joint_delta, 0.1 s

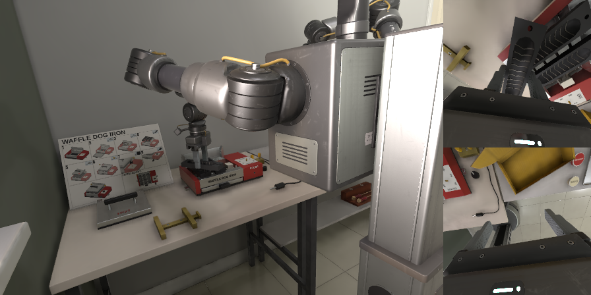R joints -39 137 52 117 -75 31 156, 450 -337 312, 0 0 -100, 0 -100 0, 110. L joints 105 20 -116 94 -68 13 16, 551 175 130, 0 0 -100, 53 -85 0, 46. Torso joints 723. Base. Camera -311 540 452, 85 -45 -27, -49 -87 -9

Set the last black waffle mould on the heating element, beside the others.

R501499500500500501499500 L508411484405512551355490 B500500500
